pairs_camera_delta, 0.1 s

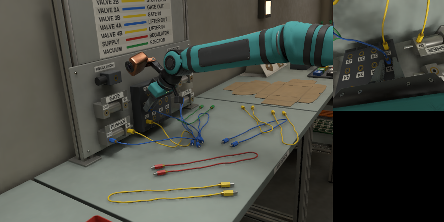R -64 -16 1173, -47 63 61, -59 29 -76, 23. Camera 472, -7 -95 -31

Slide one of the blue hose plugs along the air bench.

position x=+6 y=-10 z=-8 rotation rx=+0.1 ry=-1.2 rz=-0.3
